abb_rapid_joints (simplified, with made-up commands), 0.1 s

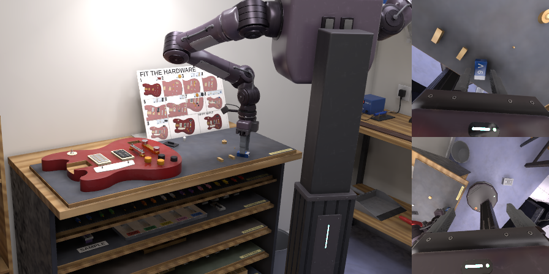R joints 157 53 -120 141 -78 44 -157, 305 -192 438, 0 1 -100, -51 -86 -1, 110. L joints 58 45 -104 114 -64 -35 32, 289 149 47, 0 0 -100, 85 -53 0, 39. Torso joints 915. Base. Camera -1466 696 714, 92 -21 -32, -20 -98 5
T_ROB_R: MoveAbsJ [157.2,53.0,-120.2,140.6,-77.5,43.9,-157.1], v10, fine, tool0;
T_ROB_R: g_MoveTo 110.0;
T_ROB_L: MoveAbsJ [58.2,44.6,-103.7,114.1,-63.8,-35.2,31.9], v10, fine, tool0;
T_ROB_L: g_MoveTo 39.1;
Set_torso [914.6];
Set_base [0.0,0.0,0.0];

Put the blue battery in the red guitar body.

T_ROB_L: MoveAbsJ [57.8,44.4,-104.0,113.3,-63.1,-35.2,30.8], v50, fine, tool0;
Set_base [0.1,0.0,0.0];
